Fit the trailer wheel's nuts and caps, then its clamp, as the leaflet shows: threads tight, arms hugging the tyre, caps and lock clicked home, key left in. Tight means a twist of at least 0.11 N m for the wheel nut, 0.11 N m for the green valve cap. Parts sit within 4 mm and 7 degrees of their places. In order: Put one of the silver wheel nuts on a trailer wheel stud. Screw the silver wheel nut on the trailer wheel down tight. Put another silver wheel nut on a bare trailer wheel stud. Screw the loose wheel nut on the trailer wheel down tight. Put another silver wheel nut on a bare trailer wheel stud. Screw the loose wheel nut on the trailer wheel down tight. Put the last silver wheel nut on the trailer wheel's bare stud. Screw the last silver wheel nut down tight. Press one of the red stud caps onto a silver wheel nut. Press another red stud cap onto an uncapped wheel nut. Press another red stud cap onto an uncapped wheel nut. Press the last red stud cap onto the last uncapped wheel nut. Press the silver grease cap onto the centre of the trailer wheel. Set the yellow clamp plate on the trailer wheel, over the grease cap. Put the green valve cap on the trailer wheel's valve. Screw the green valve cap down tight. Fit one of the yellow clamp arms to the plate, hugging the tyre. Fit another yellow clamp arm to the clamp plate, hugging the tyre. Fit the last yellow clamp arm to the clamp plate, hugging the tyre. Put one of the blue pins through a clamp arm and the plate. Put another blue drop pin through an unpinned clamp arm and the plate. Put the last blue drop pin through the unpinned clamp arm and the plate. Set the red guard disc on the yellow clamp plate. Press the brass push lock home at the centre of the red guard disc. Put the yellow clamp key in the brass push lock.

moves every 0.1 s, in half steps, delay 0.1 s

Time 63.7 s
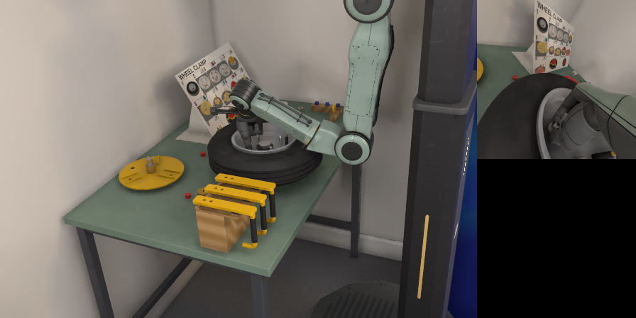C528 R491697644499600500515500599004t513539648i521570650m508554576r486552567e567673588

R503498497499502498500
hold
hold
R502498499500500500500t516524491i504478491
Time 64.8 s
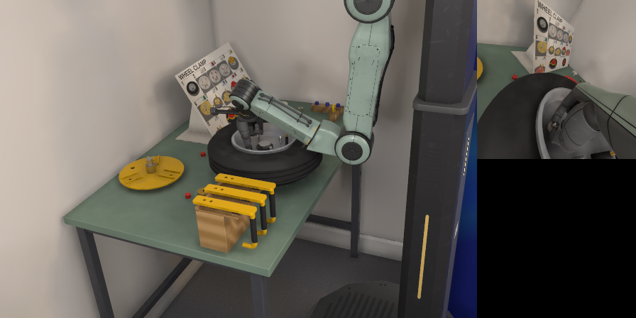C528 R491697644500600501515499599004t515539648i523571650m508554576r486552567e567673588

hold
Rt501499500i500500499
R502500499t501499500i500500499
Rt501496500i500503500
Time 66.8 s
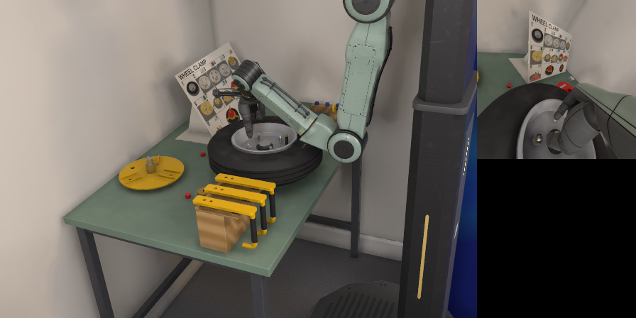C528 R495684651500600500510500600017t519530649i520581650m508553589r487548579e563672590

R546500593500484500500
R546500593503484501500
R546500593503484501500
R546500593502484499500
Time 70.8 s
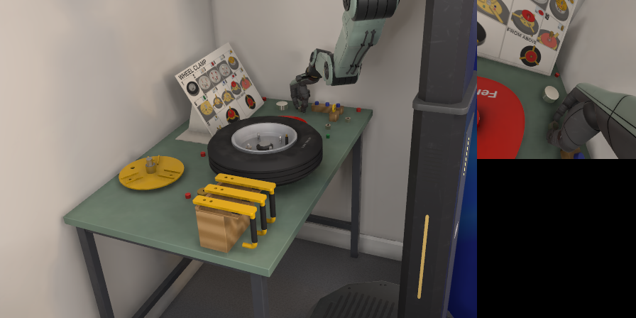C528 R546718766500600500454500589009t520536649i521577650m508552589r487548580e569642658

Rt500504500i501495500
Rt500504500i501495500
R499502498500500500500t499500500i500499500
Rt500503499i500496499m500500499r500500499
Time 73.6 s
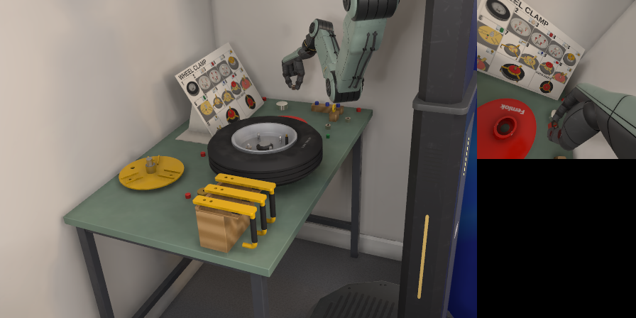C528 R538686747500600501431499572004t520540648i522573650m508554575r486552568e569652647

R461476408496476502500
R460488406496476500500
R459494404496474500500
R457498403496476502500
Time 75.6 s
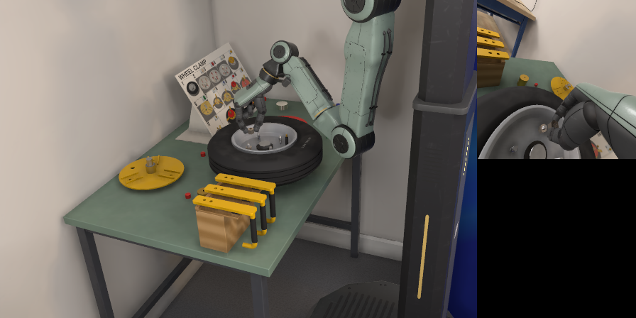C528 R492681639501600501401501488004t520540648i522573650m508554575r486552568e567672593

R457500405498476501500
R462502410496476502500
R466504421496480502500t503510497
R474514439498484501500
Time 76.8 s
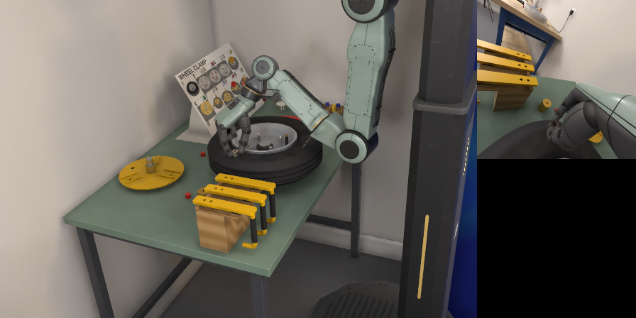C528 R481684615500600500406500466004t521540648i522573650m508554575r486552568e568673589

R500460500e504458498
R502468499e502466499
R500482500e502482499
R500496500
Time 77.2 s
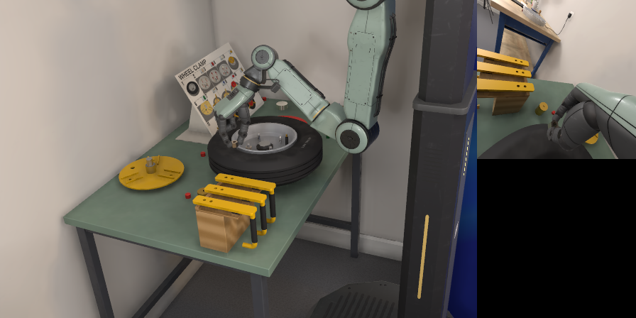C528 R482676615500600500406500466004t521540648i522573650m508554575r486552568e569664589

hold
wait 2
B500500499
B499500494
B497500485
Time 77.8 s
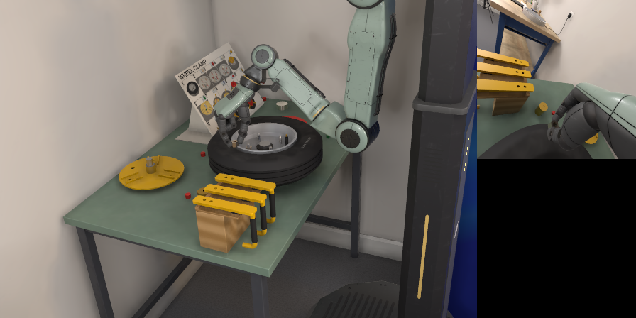C528 R482677615500600500406500466004t521540648i522573650m508554575r486552568e569664589

B494500475
B492500466
B491500458
B489500451
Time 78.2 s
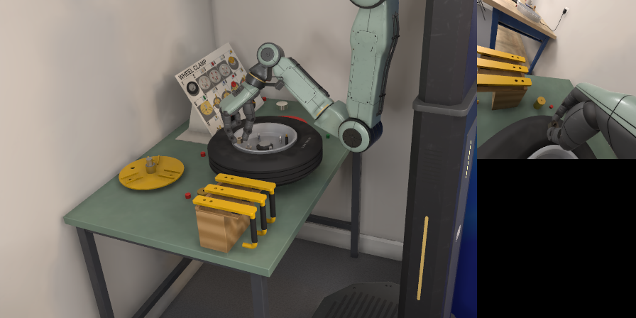C528 R486677621500600500404500473004t521540648i522573650m508554575r486552568e572664589

R499500503 B488501445
B487501441
B486501439
B485501437
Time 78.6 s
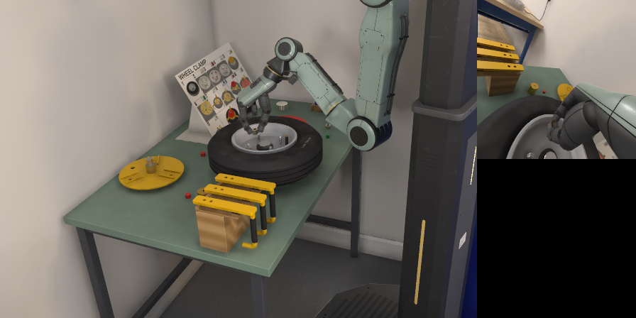C528 R500677635500600500401500489004t521540648i522573650m508554575r486552568e578664590

B486501436
B486501437
R500500500 B486501440
B487501444
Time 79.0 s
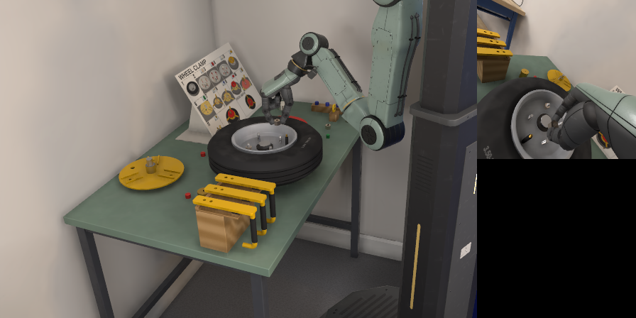C528 R521677650500600500401500511004t521540648i522573650m508554575r486552568e588664588

B489501450
B490501456
B492500464
B494500472
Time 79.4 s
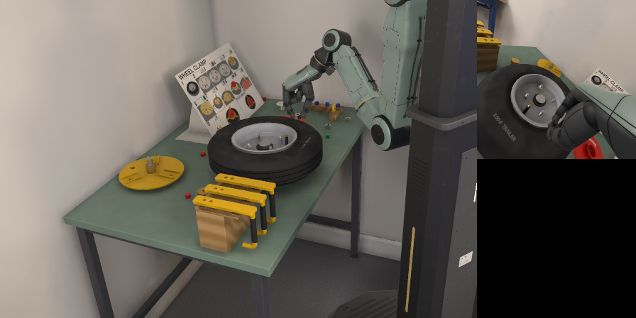C528 R537676657500600500403500526004t521540648i522573650m508554575r486552568e594664586

R497500499 B496500481
B498500490
hold
hold
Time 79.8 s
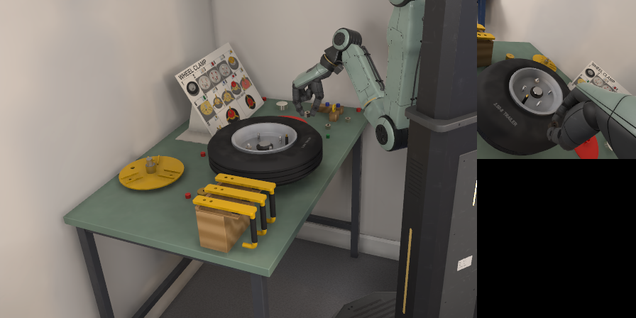C528 R542676659500600500405500530004t521540648i522573650m508554575r486552568e595664585

hold
hold
R473504498500490500500
R443512494500480500500
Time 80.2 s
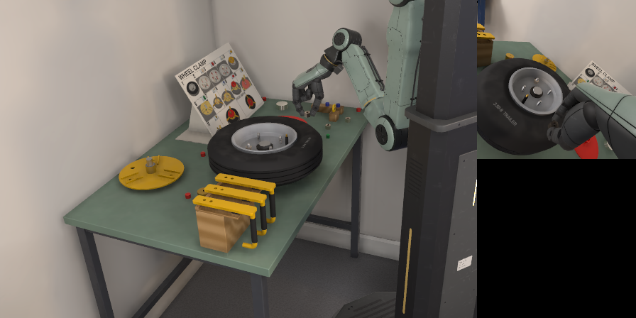C528 R541677659500600500404500529004t521540648i522573650m508554575r486552568e595664586

R422518485500474500500
R413520474500470500500
R414520456501466502500
R421520442501466502500
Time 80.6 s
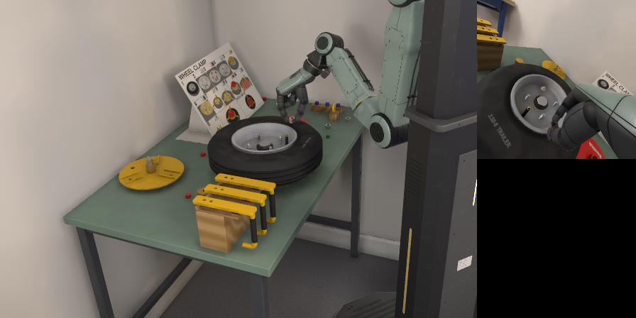C528 R526680655501600500401501512004t521540648i522573650m508554575r486552568e592664590

R437520433499468503500
R453518435499472503500
R467520449499480503500
R481520467499488503500
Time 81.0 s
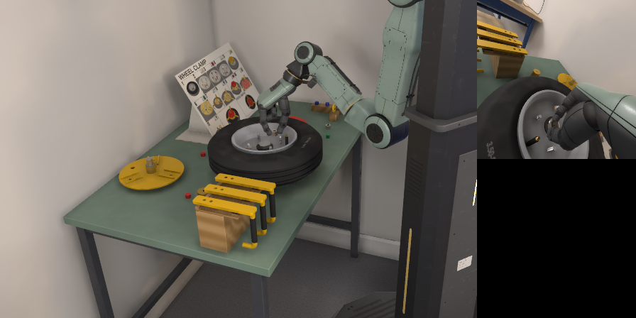C528 R512684642501600500401501488004t521540648i522573650m508554575r486552568e589663590

R493514483499494503500
hold
hold
Rt501509498i501488496
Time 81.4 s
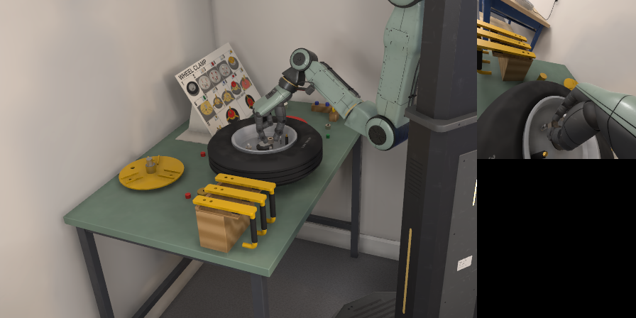C528 R509687638500600500402500482004t521540648i522573650m508554575r486552568e590664588

hold
R500502496
R499504492
R498506490
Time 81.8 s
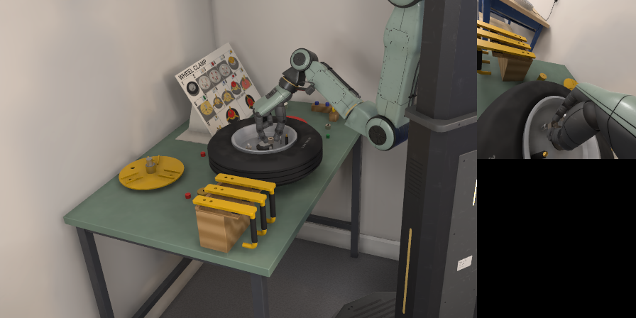C528 R510688637500600500402500482005t520539649i521572650m508554575r486552568e590664588

R499506492
R500506496
R499506498
R499506498
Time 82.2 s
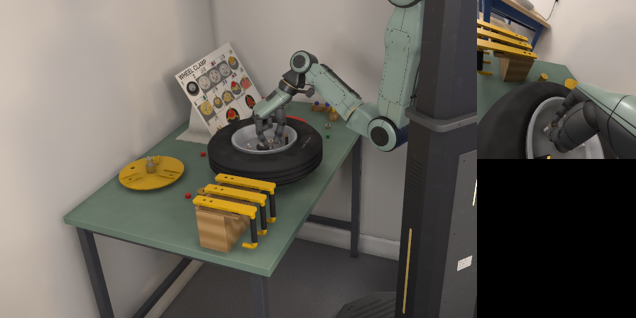C528 R509689636500600500402500482005t520539649i521572650m509554575r486552568e591664586

R500506500
R500504500
R500504500
R500506500
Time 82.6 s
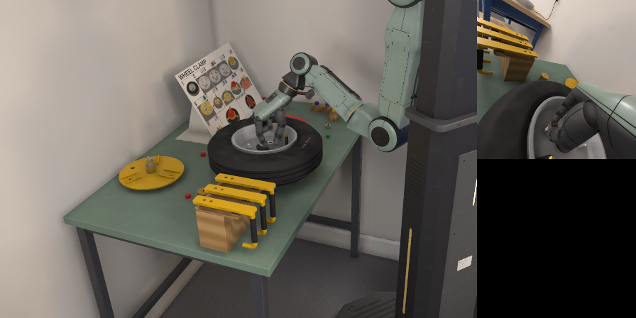C528 R509690636500600500402500482005t520539649i521572650m509554575r486552568e591664586

R500506500
R500508500
R500510500
R500510500
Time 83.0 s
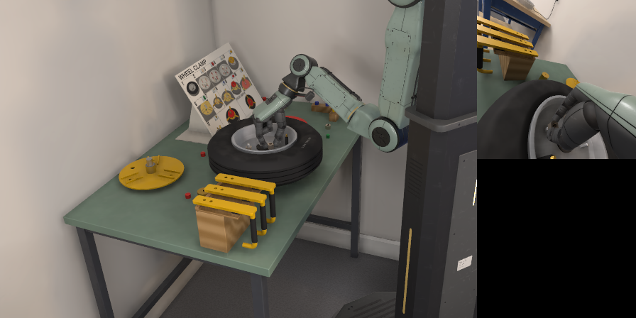C528 R509692635500600500402500482005t520539649i521572650m508554575r486552568e592664585

R500510500
R500510500
R500510500
R500510500
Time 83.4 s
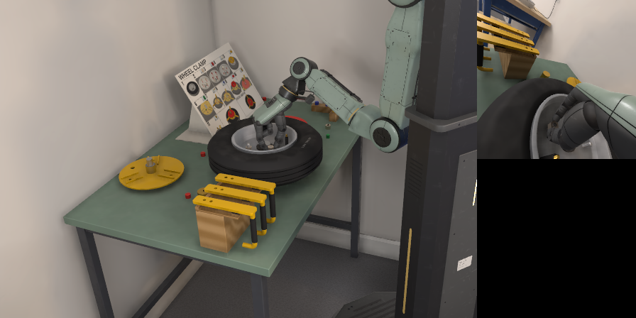C528 R509694635500600500402500482005t520539649i521572650m509554575r486552568e592664585

R500506500
hold
R501500502
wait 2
Rt501505498i501495498m500500501r500500501
Rt500496500i500504500m500500503r500499502
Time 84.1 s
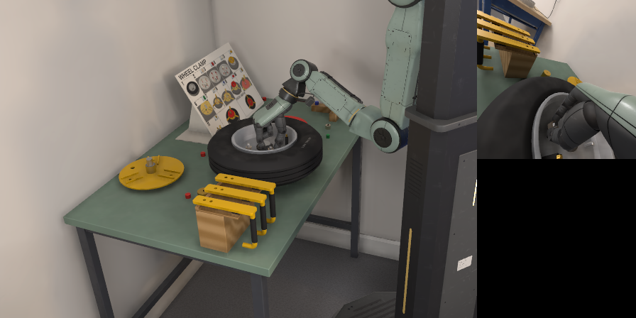C528 R509696635500600500402500482005t521539649i521572650m509554575r486552568e592664585

Rt498495500i502504500r500499503
Rt493497500i506502500m500500503r500499503
Rt488502500i511498500m500500503
Rt486507500i512494500r500500502
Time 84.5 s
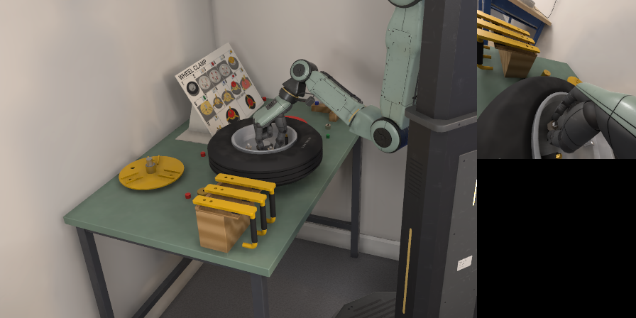C528 R509696636500600500402500482010t516535648i526576650m509554579r486551571e592664585

Rt491508500i508493500m500500502r500500502
Rt499509500i501492499
Rt507510499i496490498r500500501
Rt509511499i494489497m500500501r500500501
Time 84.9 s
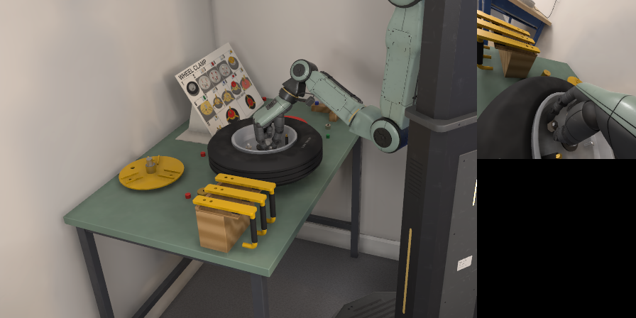C528 R509696636500600500402500482000t507546649i534567650m508554582r486551573e592664585

Rt510506500i496492498
Rt510505499i496493497
Ri495493497m500500501
Rt510507498
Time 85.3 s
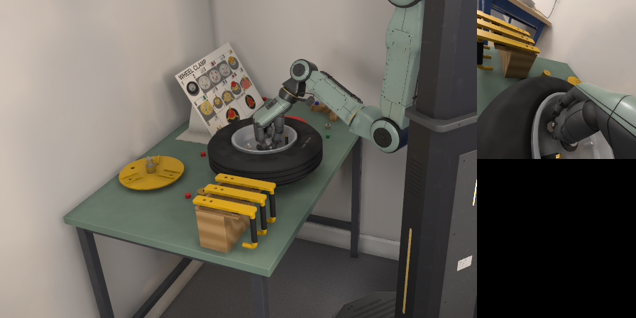C528 R509696636500600500402500482000t510544649i532568650m508554583r486551574e592664585

Rt510507497i495492496r500500501
R502500499t511508497i495491496
Rt511509497i495491496
Rt510510497i496490496
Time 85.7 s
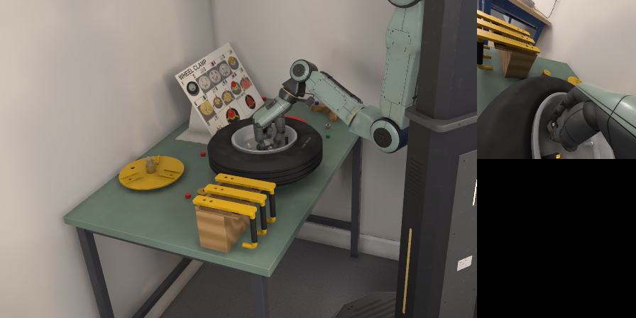C528 R509696636500600500402500482003t515540649i525572650m508554583r486551575e592664585

Rt509511497
Rt503499500i498501500
Rt501496500i499504500
Rt500495500i500504500
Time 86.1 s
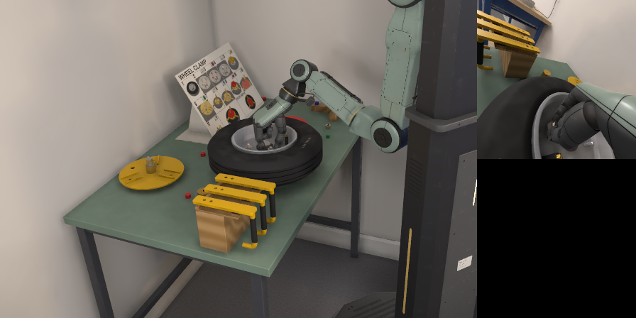C528 R509696636500600500402500482006t520539649i521574650m508554583r486551575e593664585

Rt496497500i504502500
Rt490501500i510499500
Rt487505500i513495500
Rt489507500i511493500
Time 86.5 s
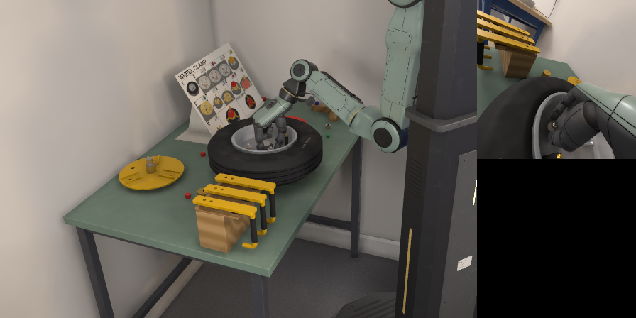C528 R509696636500600500402500482008t510537649i531575650m508554583r486551575e593664585

Rt496508499i504492499
Rt503510499i497491498
Rt509511499i494489497
Rt510507500i495492498
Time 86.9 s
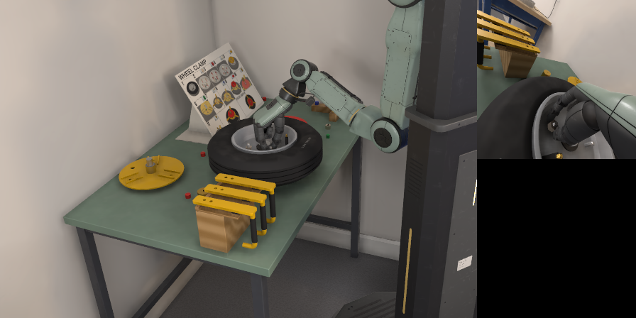C528 R509696636500600500402500482000t507545649i534567649m508554583r486551575e593664585

Ri496493498
Rt510506499i496493497
Rt509507498i495493497
Rt510507497i495492496
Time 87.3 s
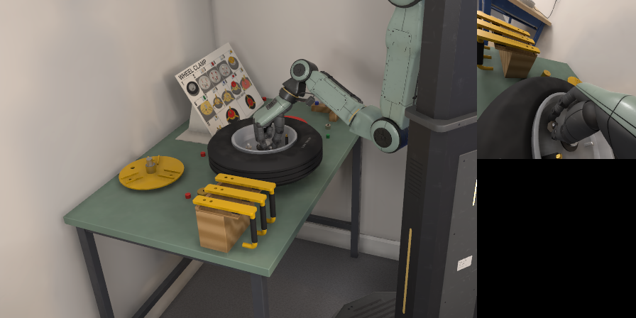C528 R509696636500600500402500482000t511543649i531569650m508554583r486551575e593664585

Rt511508497i495492496
Ri495491496
Rt510510496i496490496
Rt509511496i497489496
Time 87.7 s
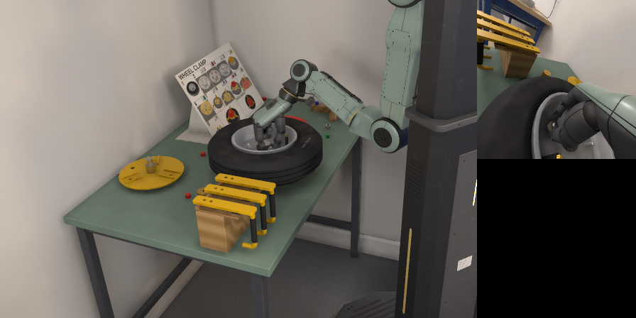C528 R509696635500600500402500482003t516540649i525572650m508554583r486551575e593664585

Rt504500500i498500500
Rt502497500i499503500
Rt501495500i500504500
Rt498497500i502503500
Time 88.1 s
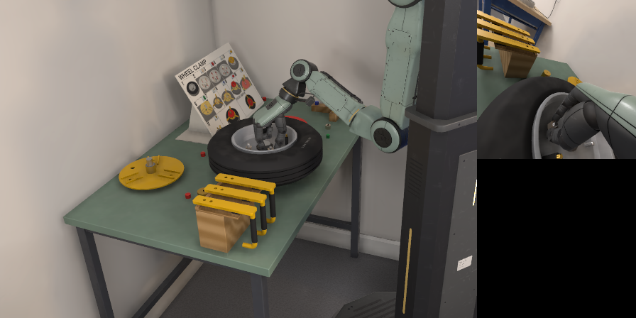C528 R509696636500600500402500482008t521537649i521575650m509554583r486551575e593664585

Rt492499500i507500500
Rt487504500i512496500
Rt487507500i512493500
Rt493508499i507493499
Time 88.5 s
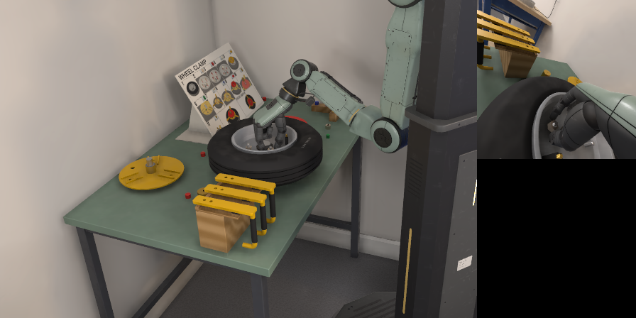C528 R509696636500600500402500482006t508538649i534573650m508554583r486551575e593664585

Rt501509499i500492498
Rt507511499i495490497
Rt509511499i494489497
Rt509506499i495493498
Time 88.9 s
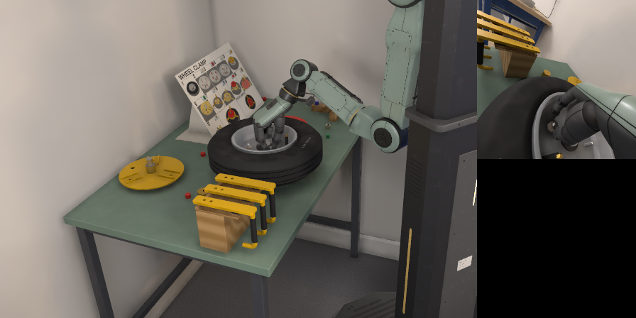C528 R509696636500600500402500482000t508545649i534566649m508554583r486551575e593664585

Rt510506499
Ri496493497
Rt510507498i495493497
Rt511508497i495492496
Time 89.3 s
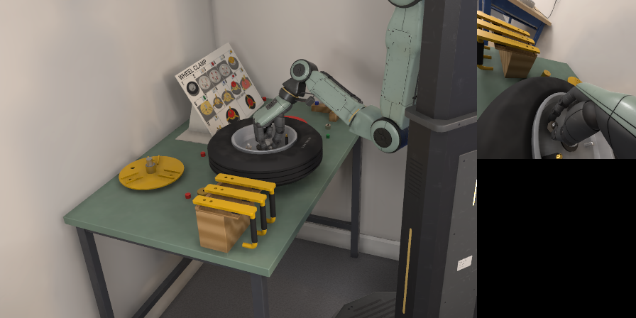C528 R509696635500600500402500482000t510543649i531568650m508554583r486551575e592664585

Rt511509497i495492496
Rt510510496i495490496
Rt509511497
Rt508511497i498489497
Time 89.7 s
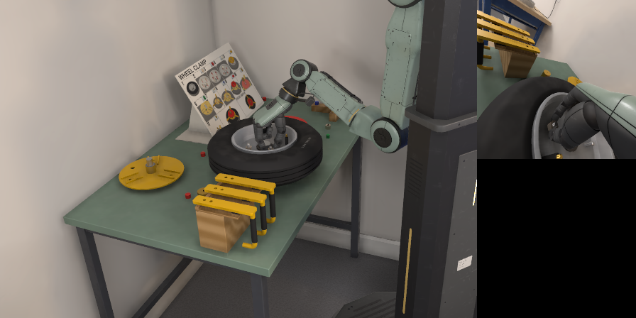C528 R509696635500600500402500482004t517540649i523572650m508554583r486551575e593664585

Rt503498500i499501500
Rt501495500i500504500
Rt499496500i501504500
Rt494498500i505502500
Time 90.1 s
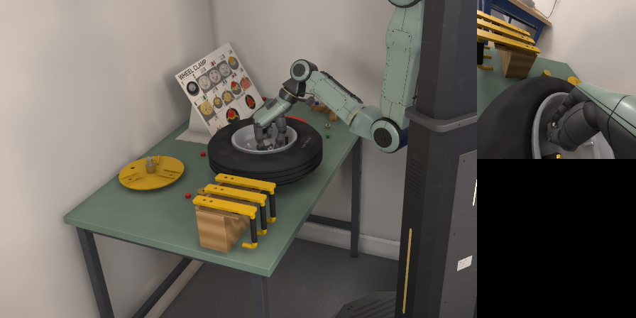C528 R509696636500600500402500482009t520536649i521575650m509554583r486551575e593664585

Rt489502500i510498500
Rt487506500i513494500
Rt490508499i509493499
Rt498508499i503492499
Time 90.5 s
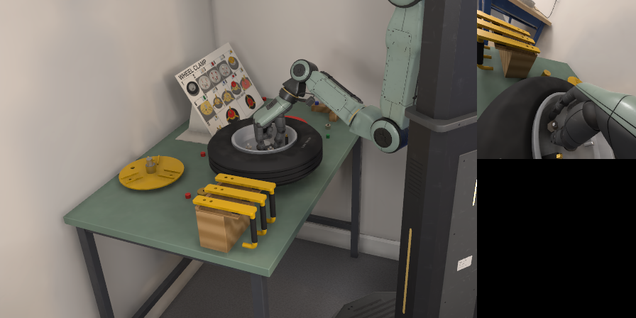C528 R509696636500600500402500482005t507539649i534572650m508554583r486551575e593664585

Rt505510499i497491498
Rt509511499i494489497
Rt509506500i495492498
Rt509506500i496493498
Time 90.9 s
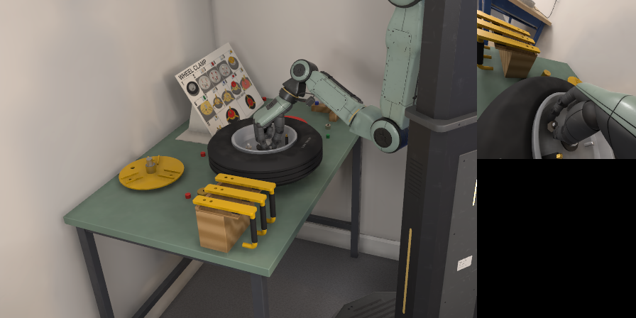C528 R509696635500600500402500482000t508545649i533567650m508554583r486551575e593664585

Rt510506499i496493497
R500502500t510507498i495493497
Rt511507497i495493496
Rt511508497i495492496
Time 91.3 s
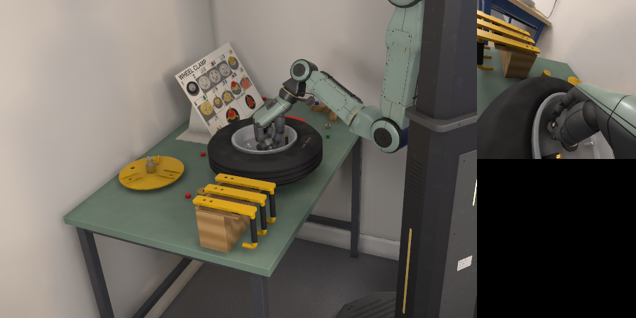C528 R509696635500600500402500482000t511542649i530569650m508554583r486551575e593664585

Rt511509497i495491496
Rt510510497i496490497
Rt509511497i497489497
Rt503499500i497500500
